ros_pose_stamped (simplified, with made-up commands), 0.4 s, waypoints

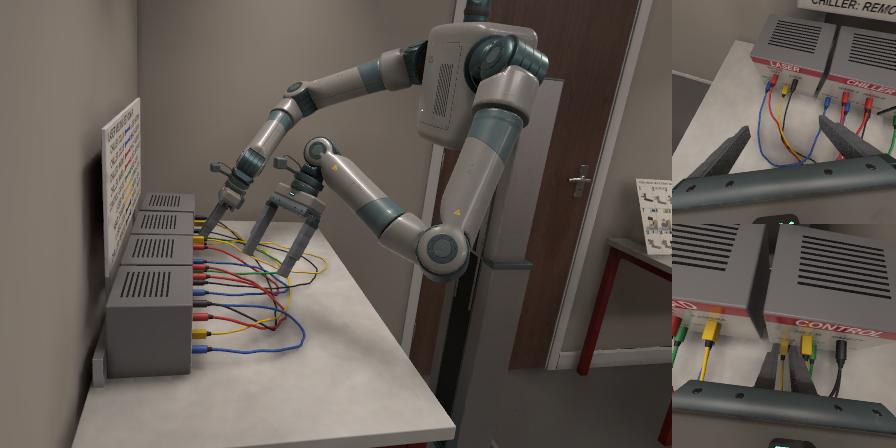R 691 -277 68, 50 -1 -87, -1 -100 0, 19. L 568 215 181, 45 22 -86, 44 -90 0, 128. Base. Camera 720 1260 598, -26 -92 -29, -96 24 11
right_pose: {position: {x: 0.6914, y: -0.2774, z: 0.0677}, orientation: {x: 0.966, y: -0.005, z: 0.259, w: 0.002}}
right_gripper: {position: 0.0187}
left_pose: {position: {x: 0.5681, y: 0.2153, z: 0.1810}, orientation: {x: -0.940, y: -0.219, z: -0.254, w: 0.058}}
left_gripper: {position: 0.1275}
base: {forward: 0.0000, left: 0.0000, turn_left: 0.000}

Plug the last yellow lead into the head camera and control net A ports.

right_pose: {position: {x: 0.6461, y: -0.2793, z: 0.1554}, orientation: {x: 0.963, y: -0.068, z: 0.260, w: 0.018}}
left_pose: {position: {x: 0.5678, y: 0.2153, z: 0.1811}, orientation: {x: -0.940, y: -0.219, z: -0.255, w: 0.058}}
left_gripper: {position: 0.1280}
base: {forward: 0.0001, left: 0.0000, turn_left: 0.000}
